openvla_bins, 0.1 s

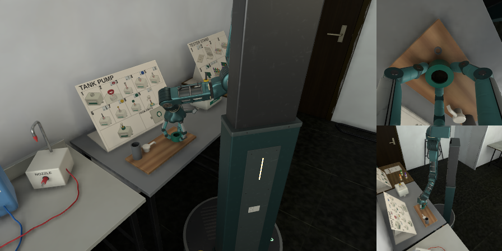R -55 46 1143, 3 84 54, -32 52 -79, 47, tips 0 -32 152, 28 16 152, -28 16 152. Base. Camera 692, -3 -84 -54

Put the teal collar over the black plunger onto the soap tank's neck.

128 128 128 128 128 128 55 128 128 128 128 128 128 128 128 128 128 128 128
